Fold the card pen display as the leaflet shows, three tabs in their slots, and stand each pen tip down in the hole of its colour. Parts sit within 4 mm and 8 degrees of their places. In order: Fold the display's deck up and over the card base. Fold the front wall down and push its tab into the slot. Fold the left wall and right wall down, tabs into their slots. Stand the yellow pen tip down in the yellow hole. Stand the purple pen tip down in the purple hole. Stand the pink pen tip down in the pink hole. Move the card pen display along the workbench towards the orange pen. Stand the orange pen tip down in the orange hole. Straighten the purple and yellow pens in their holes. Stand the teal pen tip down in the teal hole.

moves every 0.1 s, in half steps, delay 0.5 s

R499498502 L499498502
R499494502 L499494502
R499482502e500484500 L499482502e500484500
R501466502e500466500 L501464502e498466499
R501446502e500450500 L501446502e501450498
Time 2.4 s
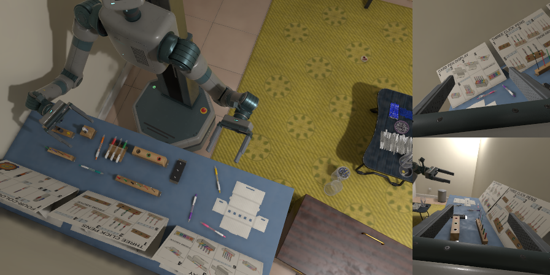C570 R350827374582507443444496418128e302879475 L499827346454507411418536545128e504891448

R501434504e497442495 L501434504e508442494
R499432504e495440495 L499432504e510442494
R499438502e497444497 L499438502e505444497
R499442502e499444498 L499442502e502446499
R499448502e502448501 L499446502e498448499
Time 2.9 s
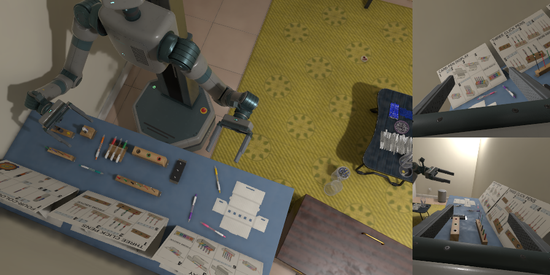C570 R350824374582507443444496417128e302874475 L499824346454507411418536545128e505886448

R499446502e500448500 L501446502e498448499
R499446502e502448501 L501446502e498448499
R501450502e501448502 L499450502e493448502
R501460502e507454506 L499460502e486454505
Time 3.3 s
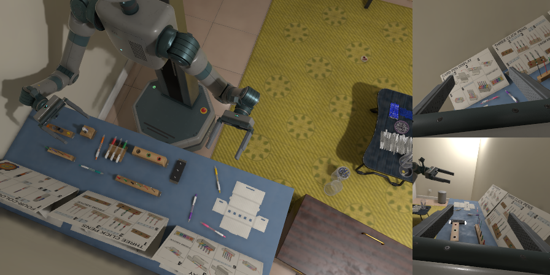C570 R350813374582507443444496417128e301865474 L499813346454507411418536545128e506877448

hold
hold
hold
hold
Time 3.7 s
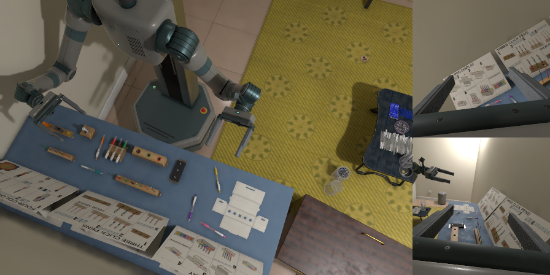C570 R350804374582507443444496418128e302856475 L500804346454507411418536545128e506868448

B500501501
B501505507
B501513517
B502522528
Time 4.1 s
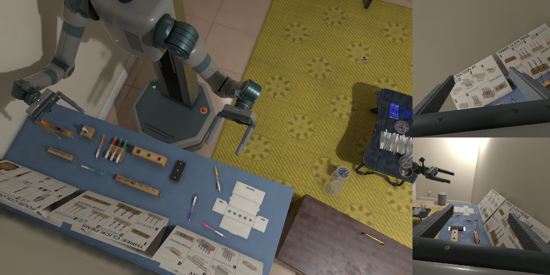C570 R350801374582507443444496418128e302852475 L499801346454507411418536545128e504864448

B503531538
R509498498 B503539549
B503546558
B503551565
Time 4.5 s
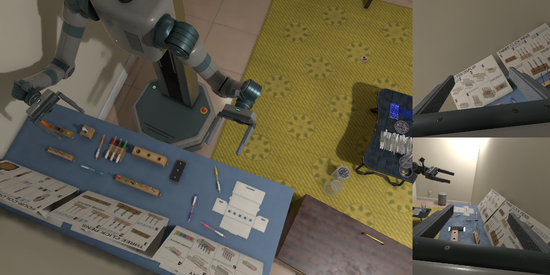C570 R352801373583507445445496417128e305852471 L502800346456507411418536544128e507864449

B503556571
B503560576
B503562579
B502564581
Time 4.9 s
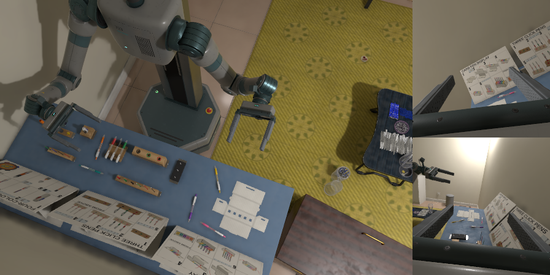C570 R380801357589507456456496410128e322852447 L532801350467507406413536533128e526864453

B502563579
L511510489 B503560576
B503556572
B503552566
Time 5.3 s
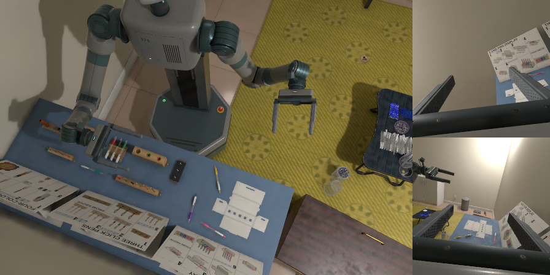C570 R430800341597506476476495403128e356852414 L580800367488507401408536514128e553864465

B504547558
B503540551
B502533543
B501525532
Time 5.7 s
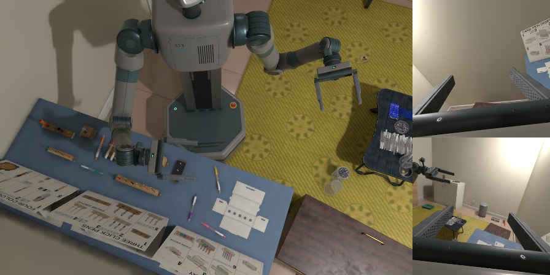C570 R490801335600507500500496400128e399852389 L629801395512507401407536492128e578864485

B501515520
B501506509
hold
hold
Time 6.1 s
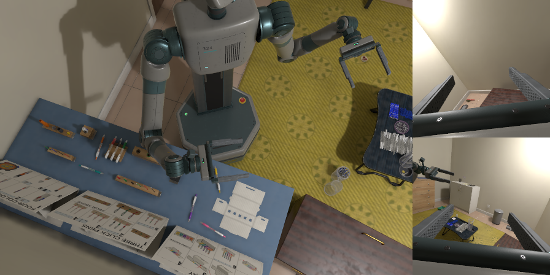C570 R531801339598507516516496401128e431852378 L659801422528507404410535476128e593864501

hold
hold
hold
hold
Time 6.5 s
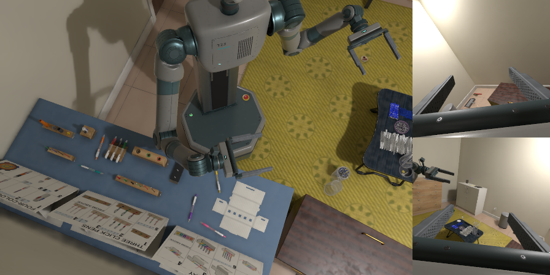C570 R542800343598507521521495402128e437852377 L666800432533507406411536472128e595864505

hold
B500500499
B500500491
B500500477
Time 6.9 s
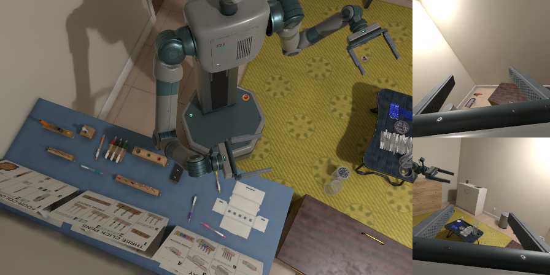C570 R542800342598507521521496402128e438852376 L666800431533507406411536471128e595864505

B500500467
B500499470
B499499483
hold
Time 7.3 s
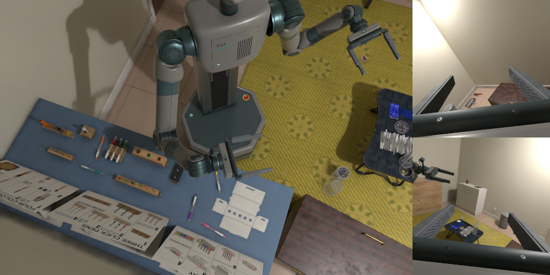C570 R542800342598507521521496402128e437852377 L666800431533507406411536472128e596864504

hold
hold
hold
hold
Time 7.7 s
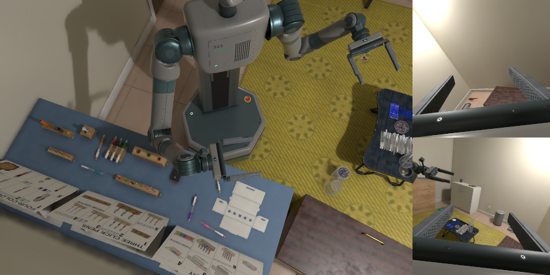C570 R531801338599507513513496401128e430852382 L662800416525507403409536479128e598864497

hold
hold
hold
R501506498500496500460 L489506493495508503460
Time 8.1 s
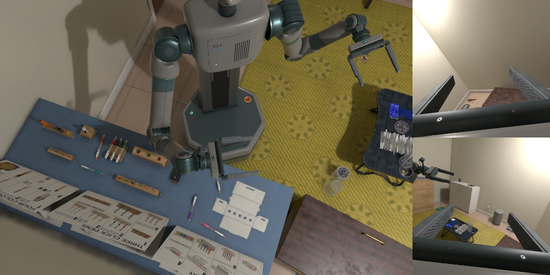C570 R531800339599507512513496401128e430852382 L662800417525507403409536479128e598864497

R498512491502490499460 L473510478490516506460
R495522480506482500460 L445518452481534509460
R494532469508472500460 L418526430473550515500e460524441
R490538460512468501460 L397528414468562520500e457526424
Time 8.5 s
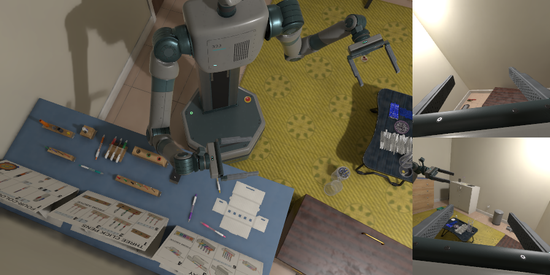C570 R531800339599507512513496401128e430852382 L662800417525507403409536479128e598864497

R489540456514466504460 L385528406467568522460e457526414
R487540451516468509460 L381526405467570522460e462520411
R485538448517470515482 L380526409469570521460e467516410
R486538446518476519500 L381524412474568520460e471512409
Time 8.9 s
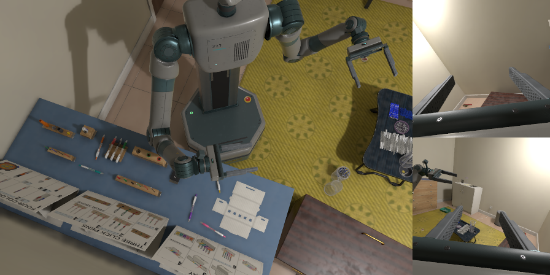C570 R530803337598506519519498402072e431850379 L656802412513501401406532488117e594866492

R486538444516480523500 L381524412478566519479e475508408
R487540442515486527500 L384524410483564518500e478504407
R485540440514492531500 L384526410487562517500e482500408
R485542440511498534500 L386528411492560514500e484496408
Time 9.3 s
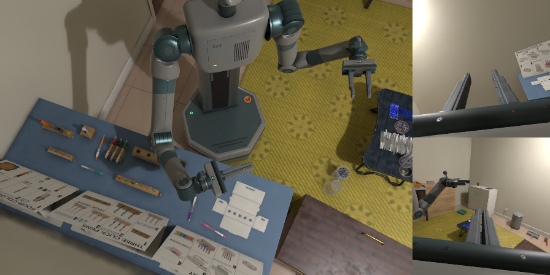C570 R528809329592506538538506408000e435843369 L637806396476482405404520520033e589870478

R487546441508504538500 L387528411497558512500e487492411
R487548441506508539500 L390530410502554507500e491490412
R490552439504514538500 L390534410507550504500e490486414
R489554441500518537500 L392538408510546501500e492484415
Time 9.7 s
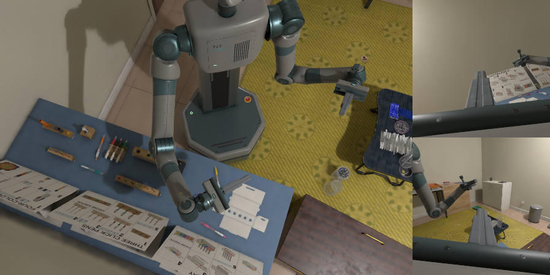C570 R526816319586513550547521414000e438832359 L617810380446465423416515552000e586871463

R489558443496520536500 L392542408514542495500e494480417
R489560443494522536500 L394548409517538492500
R490564445492524535500 L394552409520534487500e520476435
R490564447489524532500 L397558407521530483500e525474438
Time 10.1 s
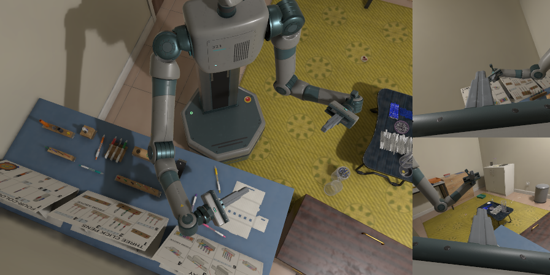C570 R524823308583527549540535415000e439823352 L598814364427459445437511577000e585869448

R491566450487526532500 L399564408523524477500e520472435
R490566452486526529500 L401572409522518473500
R490568452484526527500 L403576409521514468500
R490570454482526526500 L405582408520510464500
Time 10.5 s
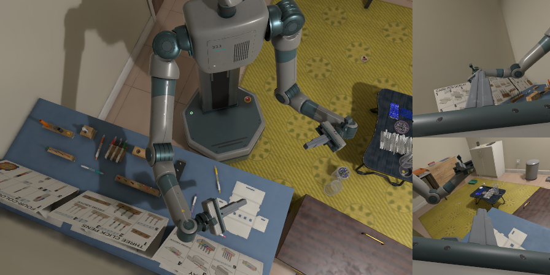C570 R522833298580544540522540411000e438818349 L580821349415463463458506590000e586866435

R490570454481526524500 L409586409521506462500
R489570456481526524500 L411590409520502458500
R489568458480526521500 L413594410516498457500
R491568458480526521500 L415598410513494454500
